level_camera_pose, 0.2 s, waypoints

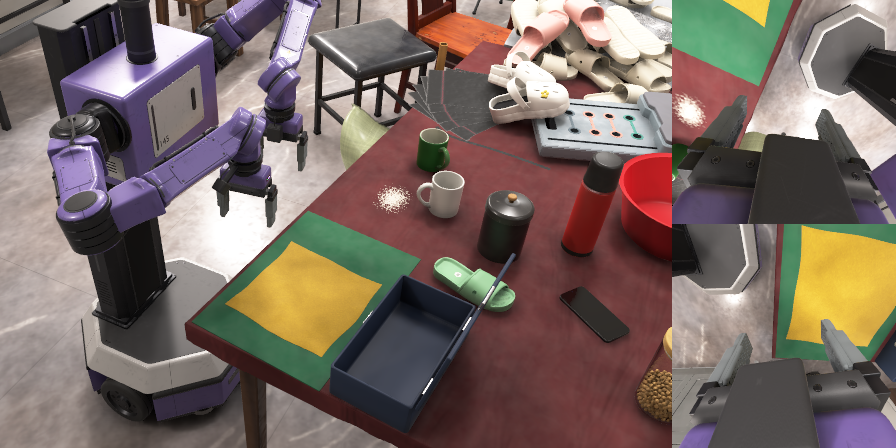R -146 943 1132, 0 100 0, 96 0 -27, 94. L -89 944 1336, 0 100 0, -96 0 27, 94. Base. Camera 1114, 3 65 76, 100 -4 0
R464736533500600500596500473094 L478736584500600500404500527094 B500500500

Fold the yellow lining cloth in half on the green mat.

B513500500
